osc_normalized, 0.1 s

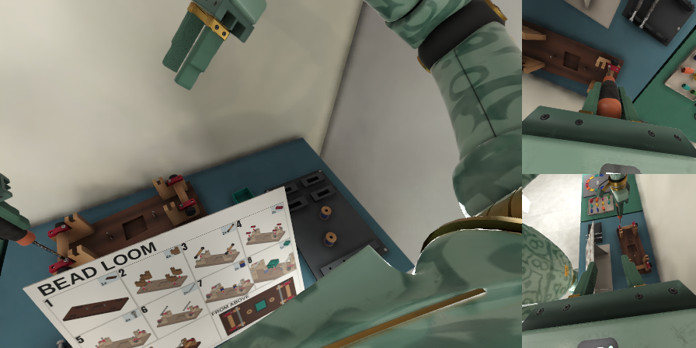R 415 -99 468, 0 71 -70, 100 0 0, 44. L 491 251 237, 0 0 -100, -17 99 0, 29. Base. Head -31 50. Camera 105 -39 612, 55 -32 -77, -51 -86 0

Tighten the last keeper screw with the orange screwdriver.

[0.000, 0.000, 0.000, 0.000, 0.000, 0.000, 0.20, 0.004, -0.002, 0.000, 0.000, 0.000, 0.338, 0.66, 0.000, 0.000, 0.000, 0.000, 0.000]
